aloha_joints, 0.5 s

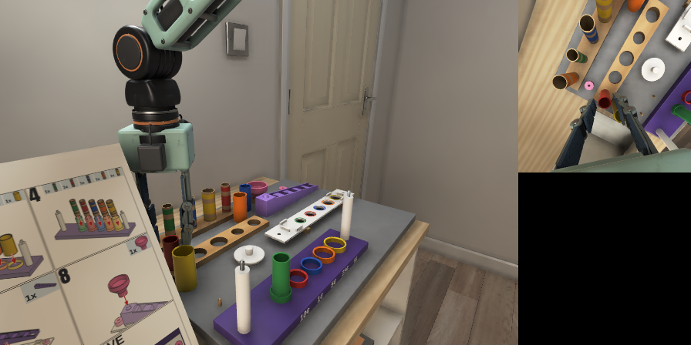R joints -22 46 -4 78 3 56 -118, 592 197 94, 1 0 -100, -70 -72 -1, 41. Torso joints 341. Base. Camera 193 414 345, 64 -70 -32, -74 -67 -1
[-0.381, 0.806, -0.067, 1.358, 0.054, 0.969, -2.064, 0.29, 0.341, 0.000, 0.000, 0.000]

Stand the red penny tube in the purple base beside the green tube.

[-0.379, 0.816, -0.065, 1.360, 0.053, 0.956, -2.064, 0.17, 0.341, 0.000, 0.000, 0.000]
